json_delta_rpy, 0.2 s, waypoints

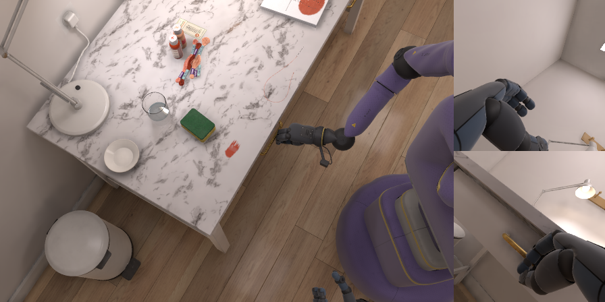R 467 -383 655, 57 -30 -76, 66 -38 65, 0, tips 17 34 105, 26 43 106, 7 43 106. L 511 89 942, 24 -89 38, -83 -39 -38, 45, tips 16 -10 106, 26 -70 107, 7 -70 107. Camera 675 90 1976, -2 -34 -94, -97 25 -7

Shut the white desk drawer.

{"right": {"position": {"x": -7.7, "y": 7.8, "z": -0.1}, "rotation": {"roll": 0.0, "pitch": 0.1, "yaw": 0.0}, "grip": 0.01, "thumb": {"thumb_x": 0.7, "thumb_y": 3.0, "thumb_z": -0.9}, "index": {"index_x": 0.0, "index_y": -0.9, "index_z": -1.1}, "middle": {"middle_x": 0.0, "middle_y": 0.1, "middle_z": 0.6}}, "left": {"position": {"x": 0.1, "y": 0.2, "z": -0.2}, "thumb": {"thumb_x": 0.4, "thumb_y": 0.3, "thumb_z": 0.2}, "index": {"index_x": 0.0, "index_y": -0.2, "index_z": 0.1}, "middle": {"middle_x": 0.0, "middle_y": -0.4, "middle_z": 0.1}}}
